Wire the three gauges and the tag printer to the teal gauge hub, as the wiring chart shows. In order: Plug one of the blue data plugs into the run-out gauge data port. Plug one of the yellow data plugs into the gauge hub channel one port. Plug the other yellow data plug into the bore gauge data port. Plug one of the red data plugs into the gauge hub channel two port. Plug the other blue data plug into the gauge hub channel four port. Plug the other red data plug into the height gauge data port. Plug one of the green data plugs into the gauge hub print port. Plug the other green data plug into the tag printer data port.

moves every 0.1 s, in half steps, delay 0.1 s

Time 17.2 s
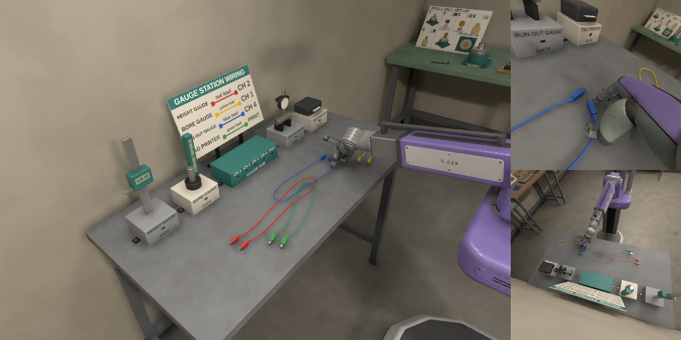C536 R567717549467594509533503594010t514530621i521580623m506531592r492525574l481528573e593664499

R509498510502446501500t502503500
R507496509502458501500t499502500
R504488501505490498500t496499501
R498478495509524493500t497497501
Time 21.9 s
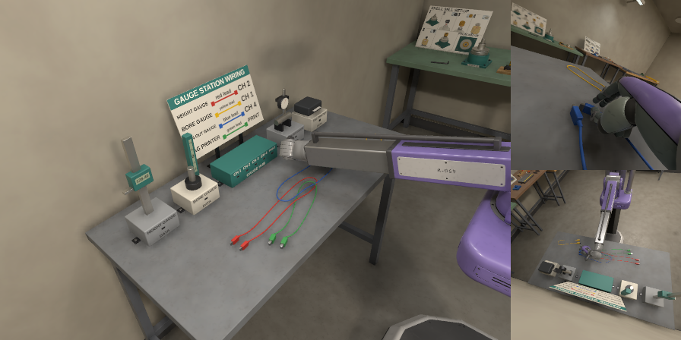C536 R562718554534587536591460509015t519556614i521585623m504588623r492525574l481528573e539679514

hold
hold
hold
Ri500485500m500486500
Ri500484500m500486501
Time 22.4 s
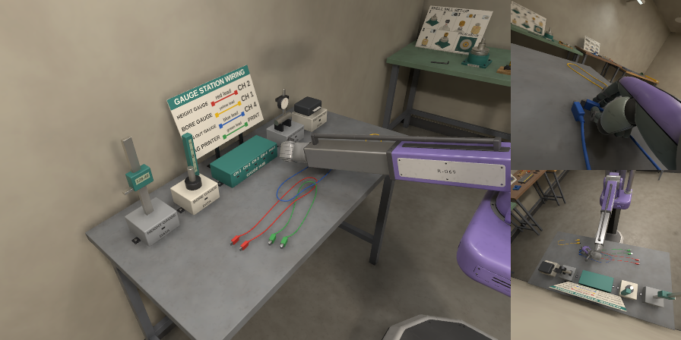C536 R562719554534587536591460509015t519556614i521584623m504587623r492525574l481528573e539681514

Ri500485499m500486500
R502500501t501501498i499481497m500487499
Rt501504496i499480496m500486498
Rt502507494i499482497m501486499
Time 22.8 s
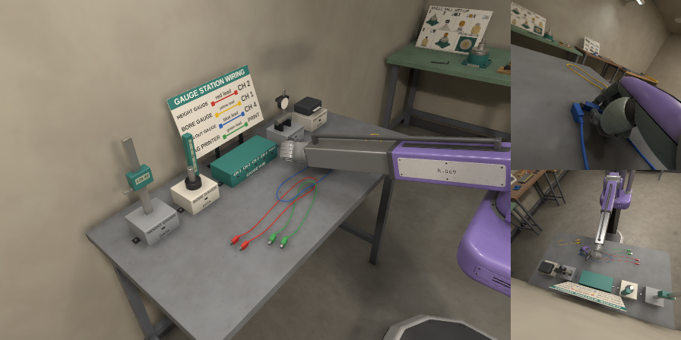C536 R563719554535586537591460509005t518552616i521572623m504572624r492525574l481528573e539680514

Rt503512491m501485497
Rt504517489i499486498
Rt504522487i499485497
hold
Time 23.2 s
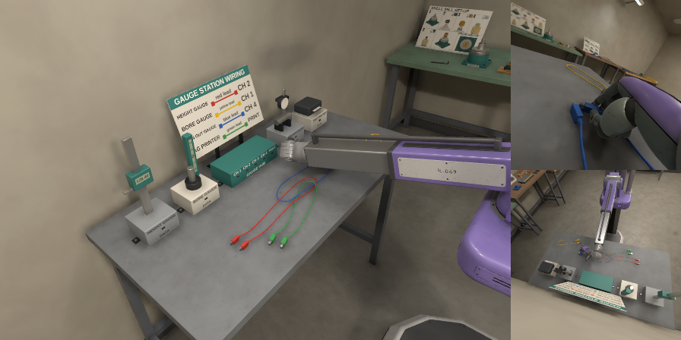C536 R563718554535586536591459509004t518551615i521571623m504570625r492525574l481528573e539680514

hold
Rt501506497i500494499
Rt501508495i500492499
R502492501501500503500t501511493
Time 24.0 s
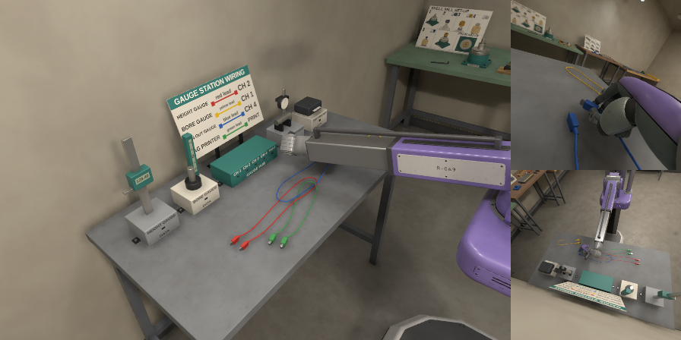C536 R563711553530589534593465510001t520554615i521574624m504566624r492525574l481528573e540674514

R512460502457496541500
R513470505456494543500
R513476505458490544500
R514478503460488545500
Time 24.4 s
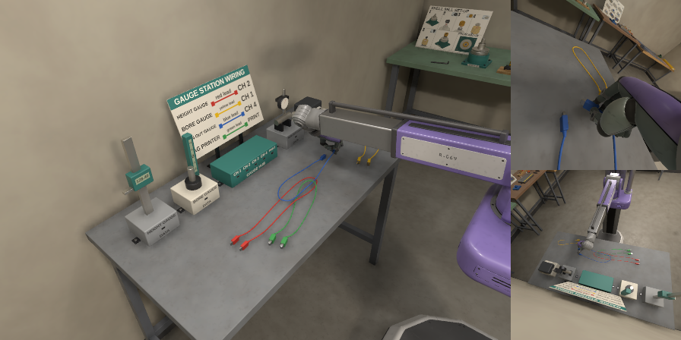C536 R564704553501600505598498519001t519554614i521575624m503566625r492525574l481528573e552654522

R513480500461488547500
R513482500464486551500
R515484501468486552500
R515488501471486553500
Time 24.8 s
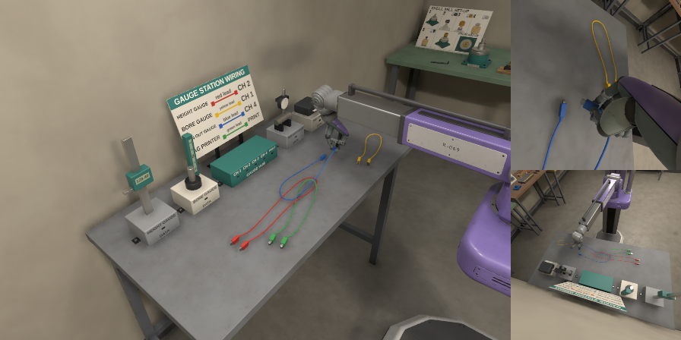C536 R565701552469592478590536524001t519554614i521575624m503566625r492525574l481528573e569643532

R513490500473486554500
R513492499477486555500
R513496499480486559500
R513500499484488560500
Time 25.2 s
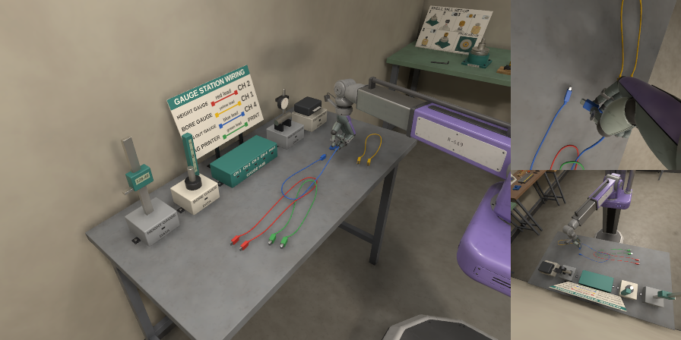C536 R566698552441569458567571522001t519554614i521575624m503566625r492525574l481528573e588641540

R511502498486490559500
R510504497488492555500
R507506498491494548500
R507512498494498538500
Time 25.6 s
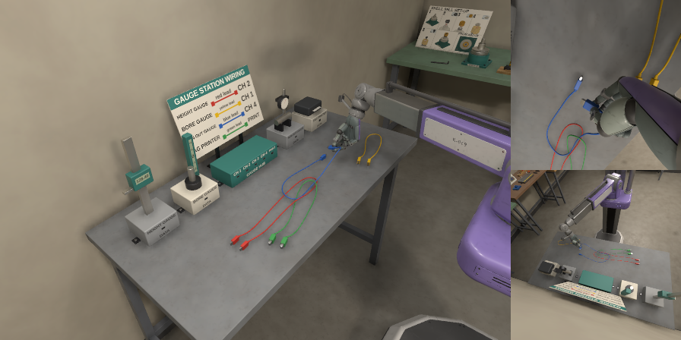C536 R567697551423536448531593518001t519554614i521575624m503566625r492525574l481528573e607649545

R505516498496500526500
R503512497497500514500
hold
hold
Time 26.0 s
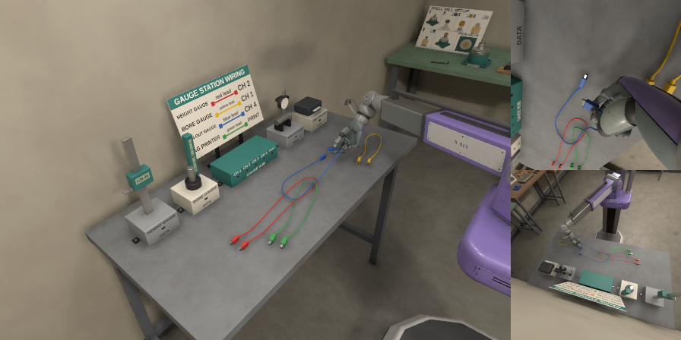C536 R567699551418521447515598515001t519554614i521575624m503566625r492525574l481528573e614657547

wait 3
R499500497
hold
hold
R501498498
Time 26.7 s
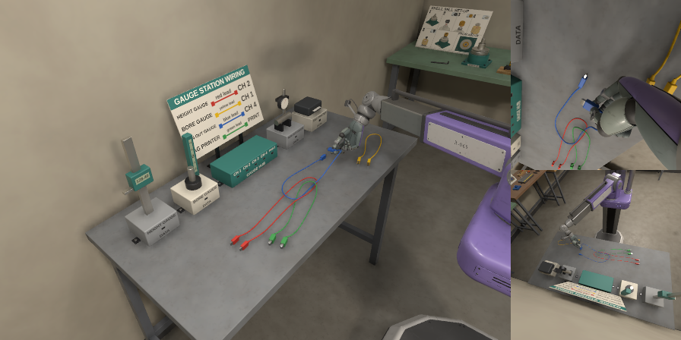C536 R567700551418522447516598515001t519554614i521575624m503566625r492525574l481528573e614657547

hold
B501499500
B508493500
B521483500
B533474500
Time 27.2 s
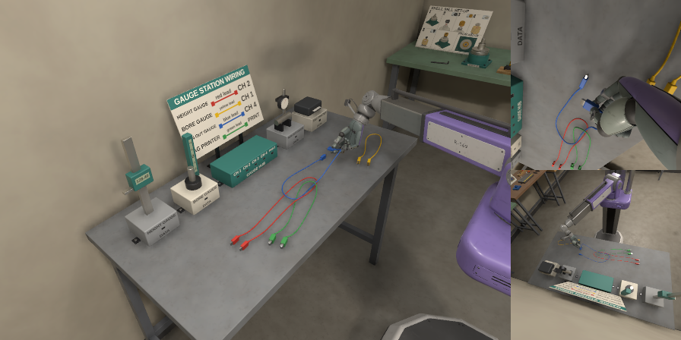C536 R567699552418522447516598516001t519554614i521575624m503566625r492525574l481528573e614657548

B538469500
B536470500
B530476500
B517487500
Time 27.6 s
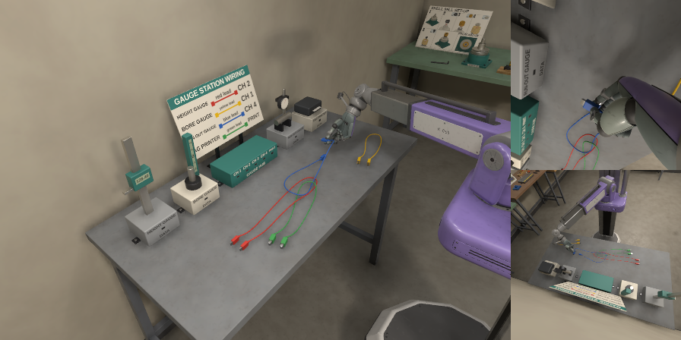C536 R563700573418521447516598515001t519554614i521575624m503566625r492525574l481528573e611657566

hold
hold
hold
hold
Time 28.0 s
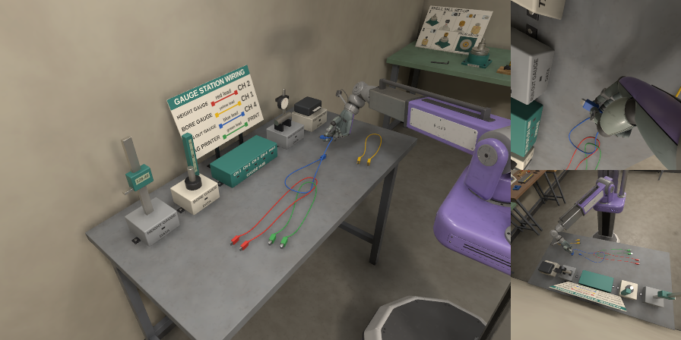C536 R563699575418522447516598515001t519554614i521575624m503566625r492525574l481528573e610657571

hold
hold
hold
R484502503505502504500
R464508506507506509500
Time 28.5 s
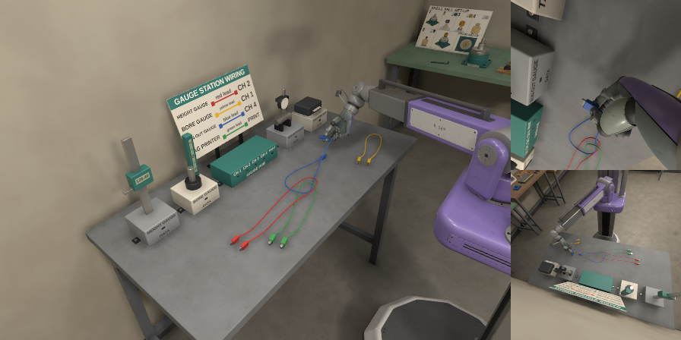C536 R563700575418522447516598515001t519554614i521575624m503566625r492525574l481528573e609657571

R448516508510508512500
R445520511511508511500
R455520513510506508500
R470518512
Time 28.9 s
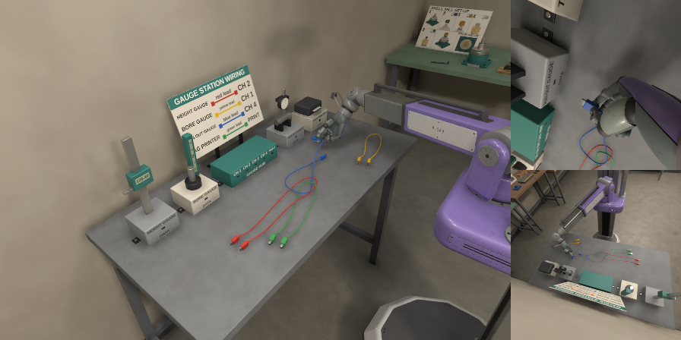C536 R553703577415519452510597521001t519554614i521575624m503566625r492525574l481528573e604661570

R485510505503502503500
R496502500
hold
hold
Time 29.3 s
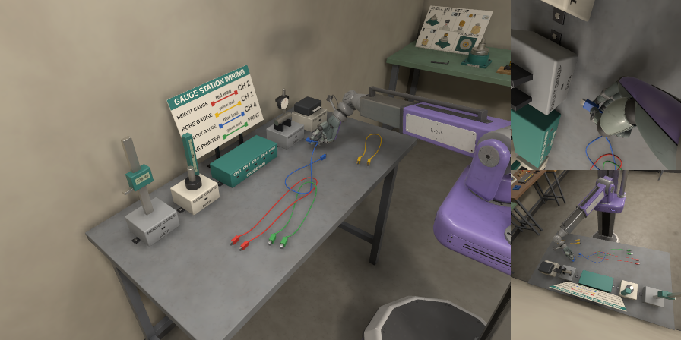C536 R549705579413518453508597523001t519554614i521575624m503566625r492525574l481528573e601664570

hold
R490500509
R477504521
R470506527501500498500
R470506527
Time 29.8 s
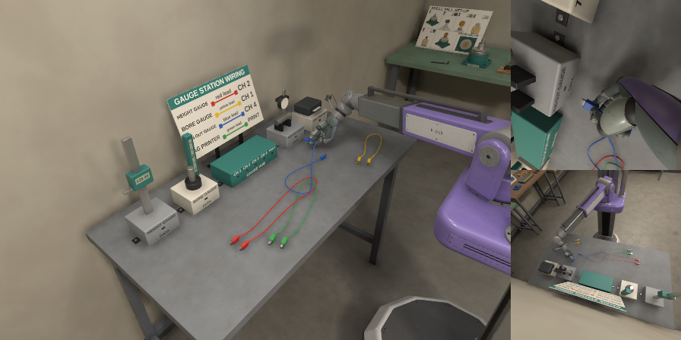C536 R546706581413518454508597523001t519554614i521575624m503566625r492525574l481528573e599665572

R474504522503502499500
R481504516
R490500509
hold
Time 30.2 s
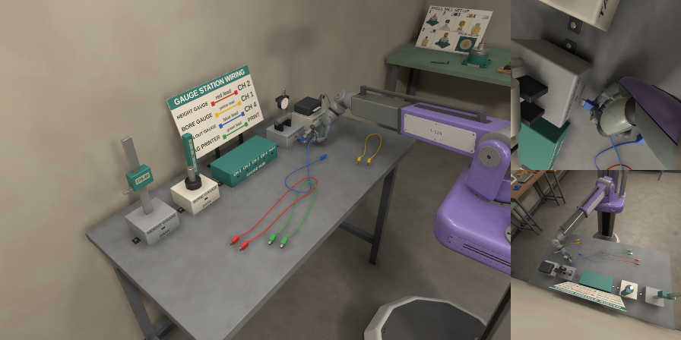C536 R541707586413519454509597524001t519554614i521575624m503566625r492525574l481528573e594666577

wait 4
R503498499
hold
hold
hold
R498498499
R497498501
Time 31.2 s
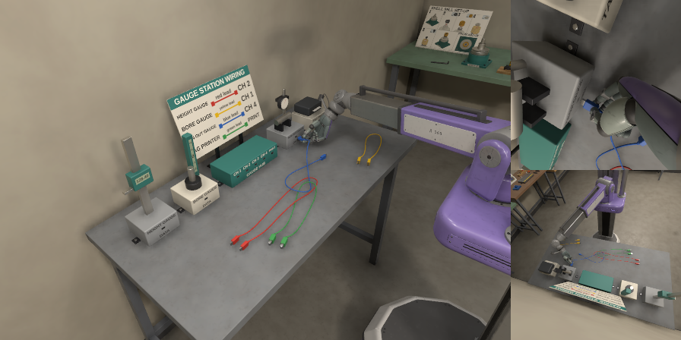C536 R541707587413519454509597524001t519554614i521575624m503566625r492525574l481528573e594666577

R495498502
R494498504
R493498506
R496498505
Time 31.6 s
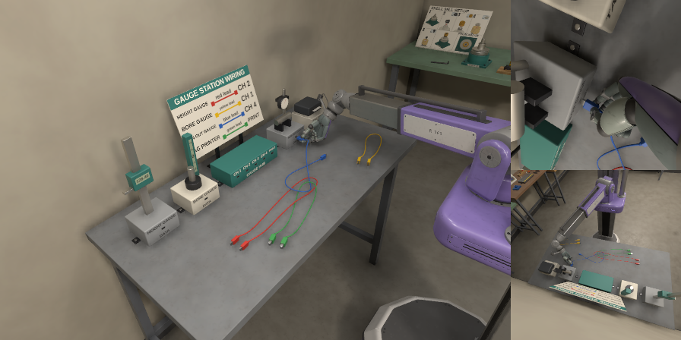C536 R539707587413519454509597525001t519554614i521575624m503566625r492525574l481528573e592666578

R497496503
hold
Rt500503500i500490499
Rt500504499i500491499
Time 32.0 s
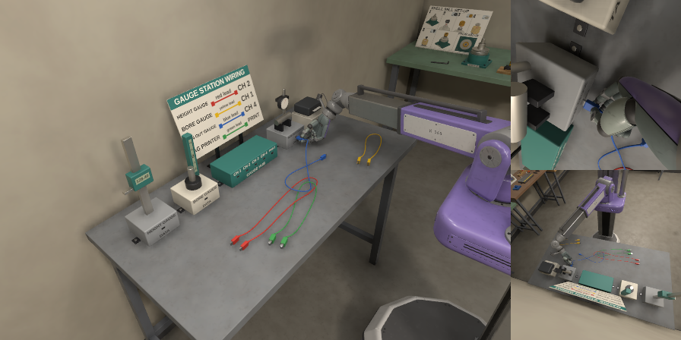C536 R539707588413520454509597524001t519555614i521575624m503566625r492525574l481528573e592666578

Rt500506498i500492499
Rt499511495
Rt499514493
R494500504t499516491
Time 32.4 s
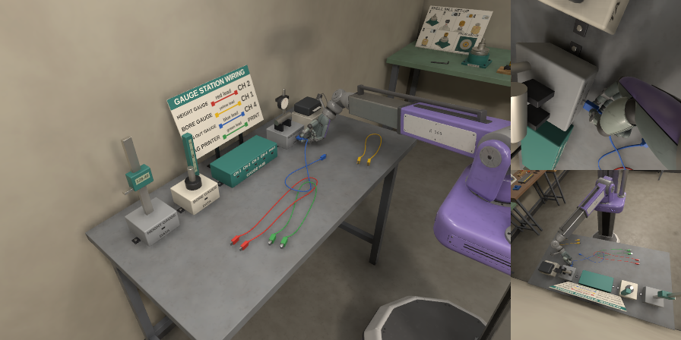C536 R539707588413520454509597524002t519552616i521574623m503565624r492525574l481528573e592666578

R491500507
R488500508
R486500510t502503497
R486500510t504504495
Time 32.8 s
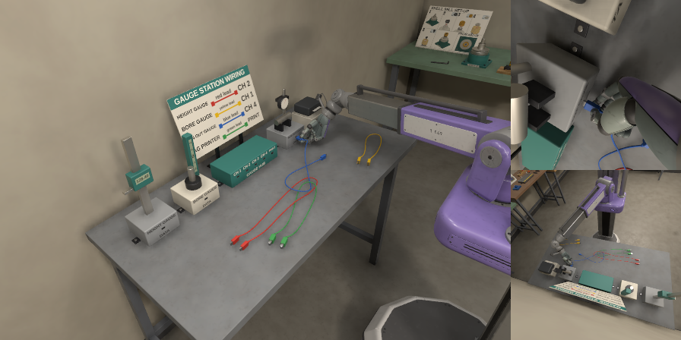C536 R538707588413520454509597524002t517554616i520575623m502568625r492525574l481528573e591666579

Rt506506493i500493499
R488498508501500503500t507510491
Rt507514490i500494499
Rt506517490
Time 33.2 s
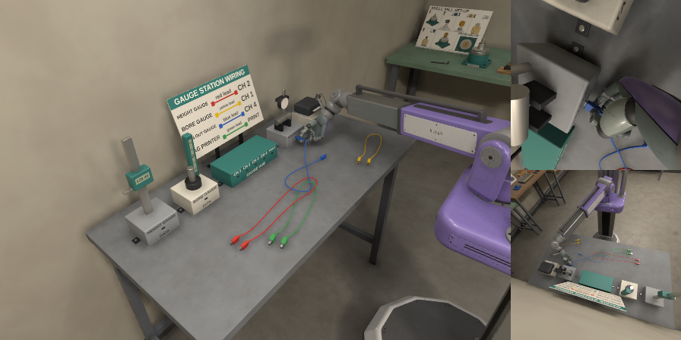C536 R538707589414520454509597524002t519552614i520573623m502564624r492525574l481528573e590666580

hold
R489500511
R485502516
Rt498504499
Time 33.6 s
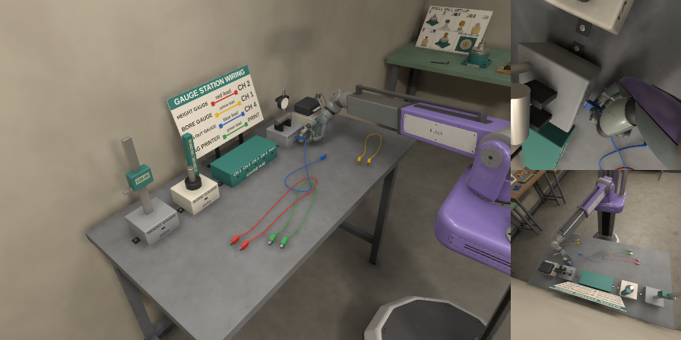C536 R537707589414519454509597524001t520554614i520574623m502565624r492525574l481528573e590666580

Rt497507499
Rt496509498
Rt497513495
Rt499515492
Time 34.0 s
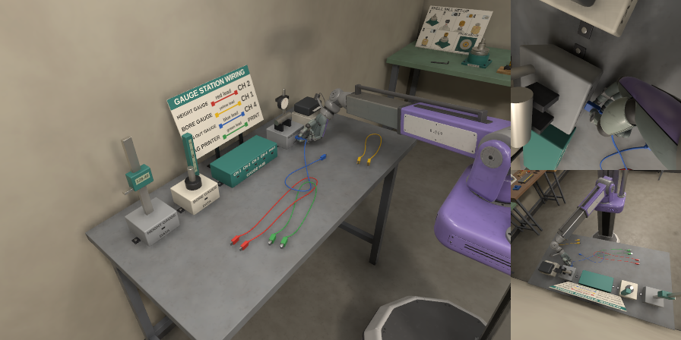C536 R537707590414519454509597524002t518553616i520574623m502565624r492525574l481528573e590666581

Rt500517490i500493499
R486502508
hold
hold
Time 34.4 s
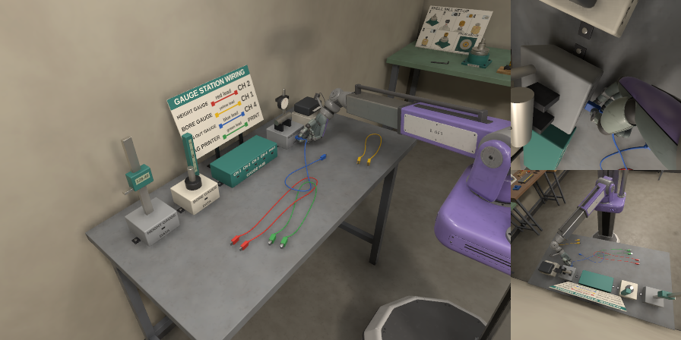C536 R537707590414519454509597524002t517554616i520575623m501567625r492525574l481528573e590666581

R489502507
R492502504
R498502499
R503500497
R505500493
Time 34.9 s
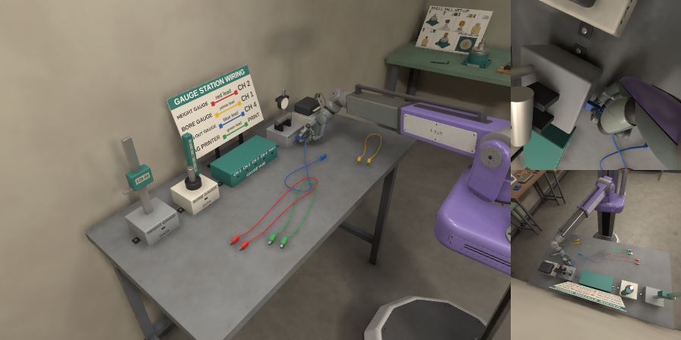C536 R537707590413519454509597524002t518555616i520575623m502567625r492525574l481528573e590666581

R504500495
Rt500501497
Rt499502495
Rt499503493i500492499
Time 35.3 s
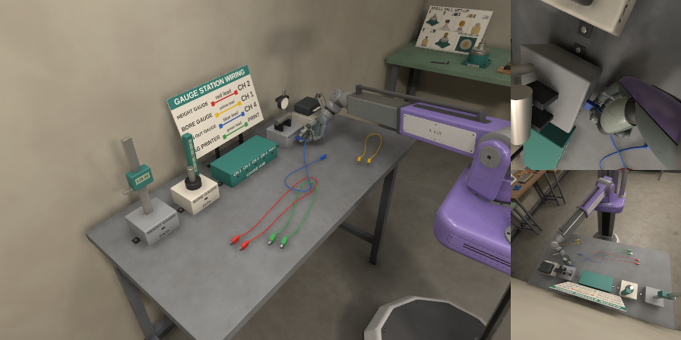C536 R537707589413519454508597524002t520553616i521575623m503566625r492525574l481528573e591666580

Rt498508491
Rt497512491m501495498
Rt496514493i500499500
Rt490487507i500511500m500513500
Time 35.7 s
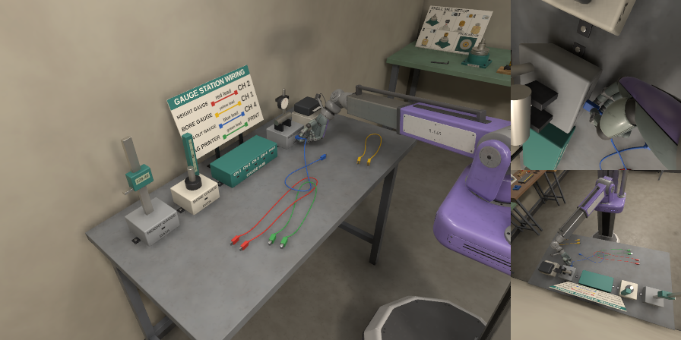C536 R537707589413519454508597524002t519552613i521574623m503564624r492525574l481528573e591666580

Rt487471511i500515499m500510499
Rt487455510i499514498m500509498
Rt500485505i500502500m500511499
Rt507509499i500494501m500506500
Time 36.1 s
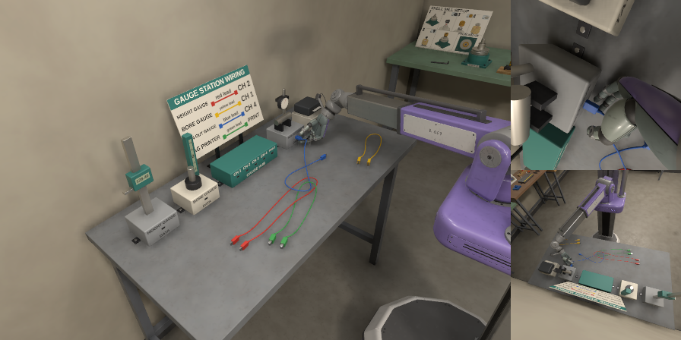C536 R538707589413519454509597524047t506520624i521589622m503576623r492525574l481528573e591666580

Rt509521497i500492501
Rt506515497m501503501
Rt503508498
hold
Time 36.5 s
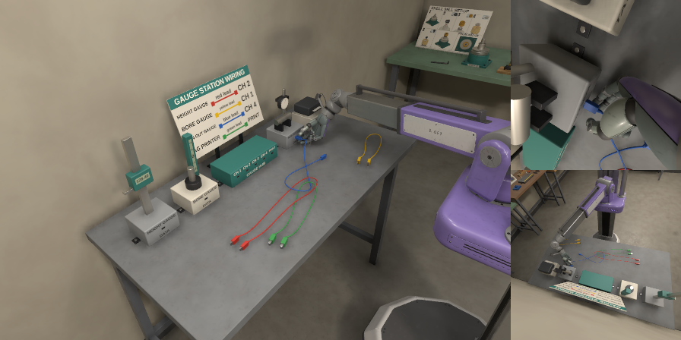C536 R538707589413519454509597524027t515538622i521581623m504580624r492525574l481528573e591666580

hold
Rm500500499
Rm500499499
Rm499498498
R515498506
R535496515
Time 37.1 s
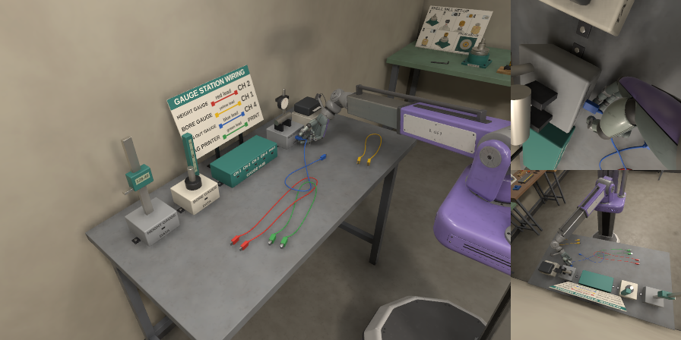C536 R538707589413519454509597524024t516541621i521581623m504578622r492525574l481528573e591666580

R552482520506500502500m499504501
R561462514514502508500m500506502
R558454505526494512500m500503501
R552462494536478518500t500501500m501499500
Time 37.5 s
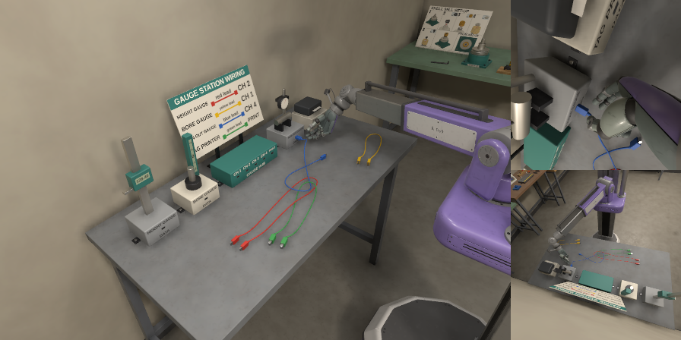C536 R548702593412520456506595531026t516541621i521581623m503582623r492525574l481528573e600663581

R545476489544468519500
R544484486548464520500
R546488485549466518500
R549490484551466517500
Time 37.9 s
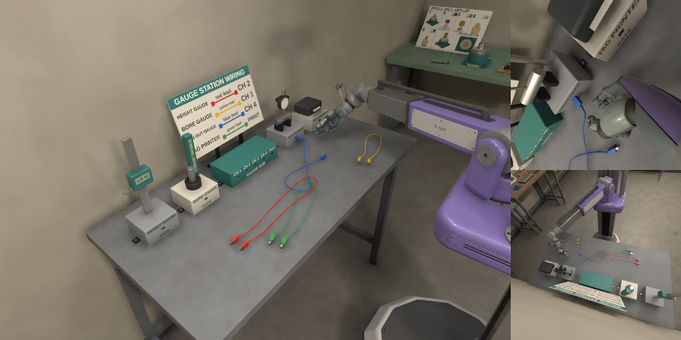C536 R558698590421524444484580557024t516541621i521581623m504580623r492525574l481528573e610661577

R552494481552468515500
R553496477552470515500
R556498476553470513500
R556500476553470512500
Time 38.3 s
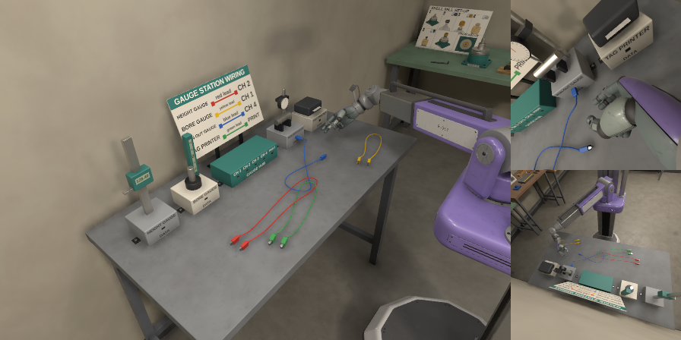C536 R569698586430538439462552576024t516541621i521581623m504580623r492525574l481528573e621662572

R556502476554472510500
R557502474557474508500
R557504474557476507500
R557506472558476505500
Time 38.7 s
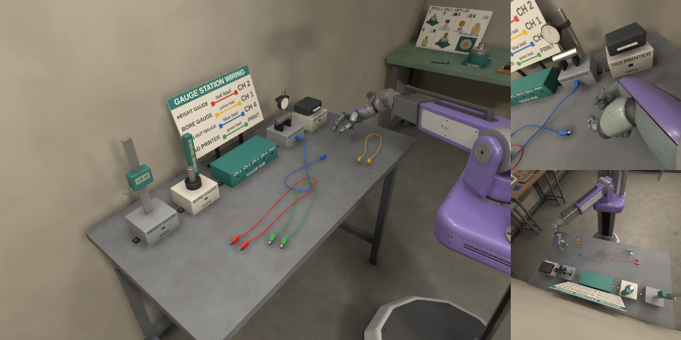C536 R581699582439557445444517581024t516541621i521581623m504580623r492525574l481528573e632663564

R557508474557476502500
R554508475557478502500
R550508476558478500500
R545510476558480498500
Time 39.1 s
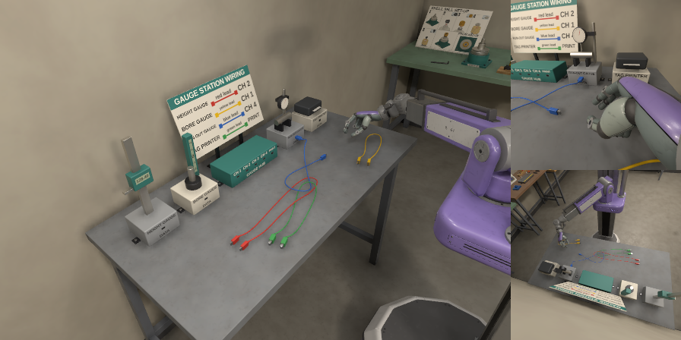C536 R592701577445575464432484571024t516541621i521581623m504580623r492525574l481528573e642664555

R540512479555482497500
R537512482546484496500
R530514483534488496500
R524518488522494498500
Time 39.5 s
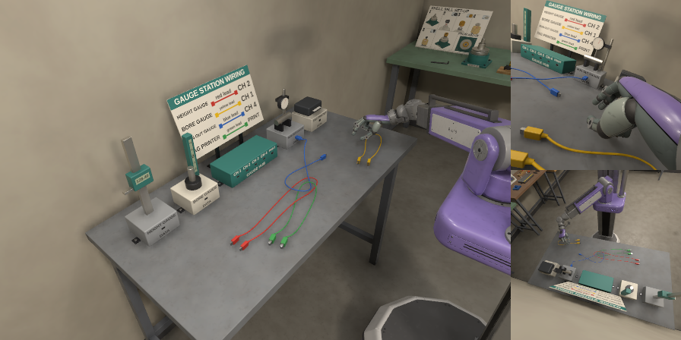C536 R601704574449585487424463553024t516541621i521581623m504580623r492525574l481528573e650666546

R518516492511496498500
hold
hold
hold
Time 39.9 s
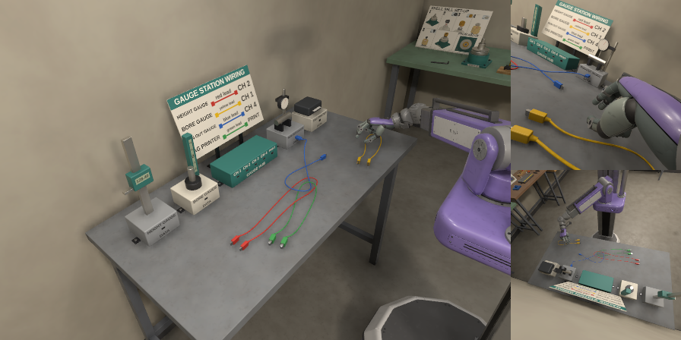C536 R604707573450586492422460548024t516541621i521581623m504580623r492525574l481528573e653668543

hold
hold
R498500499
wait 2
R500500500
B497504500
B490515500
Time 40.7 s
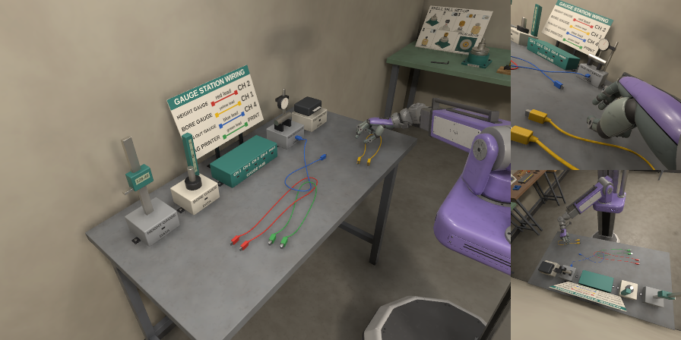C536 R603707573451586492422460548024t516541621i521581623m504580623r492525574l481528573e652668544

B483527500
B478535500
B479533500
B485523500
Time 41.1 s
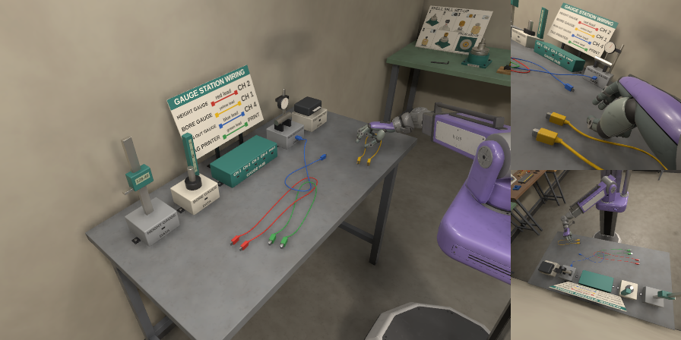C536 R602707562451586492422460548024t516541621i521581623m504580623r492525574l481528573e651668532

hold
hold
R502502507500500500500
R500500500
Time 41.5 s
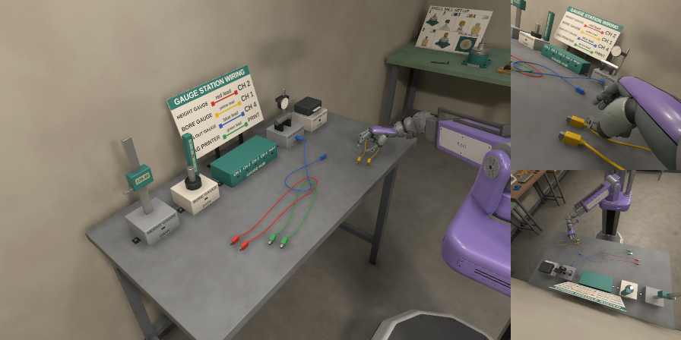C536 R601707555450586492422460548024t516541621i521581623m504580623r492525574l481528573e650668526

hold
hold
hold
R515498495
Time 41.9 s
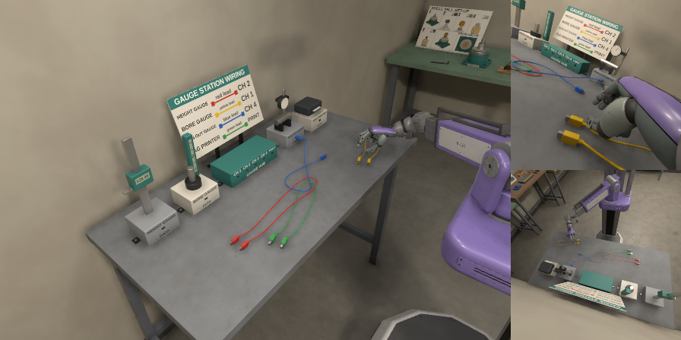C536 R601707555451587492422460548024t516541621i521581623m504580623r492525574l481528573e650668526

R530498490
R541500483
R542506484
R531512486
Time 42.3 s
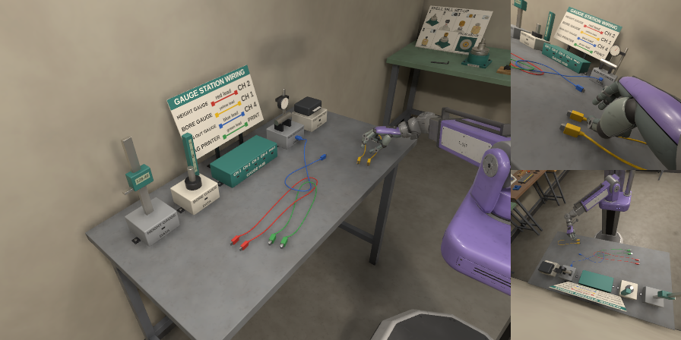C536 R606707554450587492422460548024t516541621i521581623m504580623r492525574l481528573e654668524

R517516489
R507510494
hold
hold
